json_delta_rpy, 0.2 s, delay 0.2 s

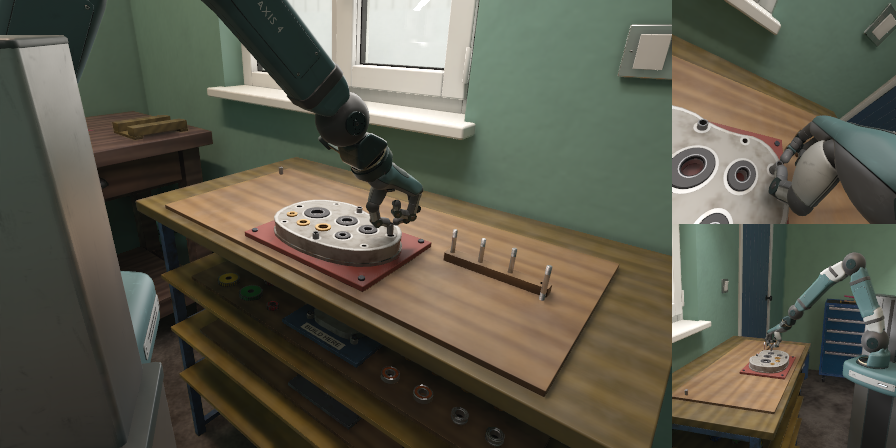R 224 -486 67, 13 2 -99, 11 -99 0, 0, tips 17 34 106, 19 56 108, 7 44 65. Base. Camera -421 -224 385, 88 -22 -41, -24 -97 1

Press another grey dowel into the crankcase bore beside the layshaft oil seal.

{"arm": {"position": {"x": -0.6, "y": -0.7, "z": -2.0}}}
